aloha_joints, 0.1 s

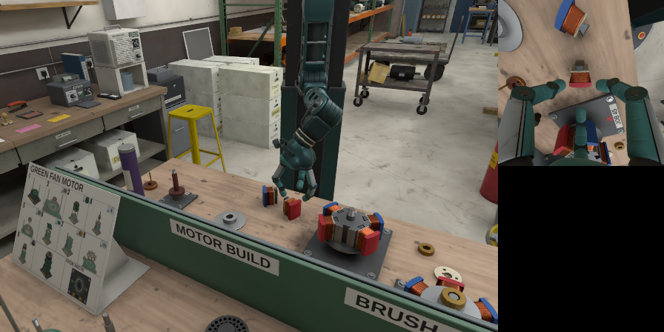R joints -9 -11 106 -40 -88 -99, 329 -32 856, 0 0 -100, -29 96 0, 56, tips 0 -36 153, 31 18 152, -31 18 152. Torso joints 809. Base. Camera 1159 -12 1383, -87 -17 -47, -17 98 -3
[-0.156, -0.195, 1.843, -0.693, -1.543, -1.724, 0.38, 0.000, -0.036, 0.153, 0.031, 0.018, 0.152, -0.031, 0.018, 0.152, 0.809, 0.000, 0.000, 0.000]

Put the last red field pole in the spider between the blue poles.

[-0.156, -0.194, 1.827, -0.692, -1.529, -1.718, 0.38, 0.000, -0.036, 0.153, 0.031, 0.018, 0.152, -0.032, 0.018, 0.152, 0.809, 0.000, 0.000, 0.000]
